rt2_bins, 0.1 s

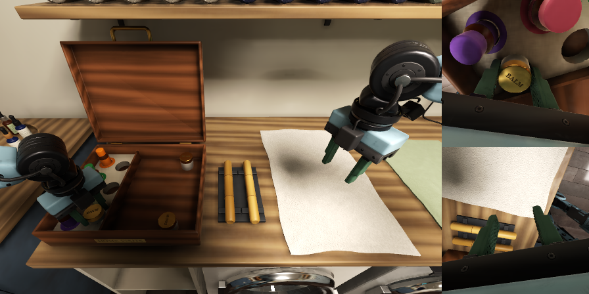R 421 -258 197, 0 0 -100, -90 -43 0, 50. L 397 333 46, 0 0 -100, 83 -56 0, 43. Base. Head 0 42. Camera 147 0 504, 74 0 -67, 0 -100 0

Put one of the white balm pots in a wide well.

0 128 128 128 128 128 128 139 128 128 128 128 128 128 119 128 128 128 128 128
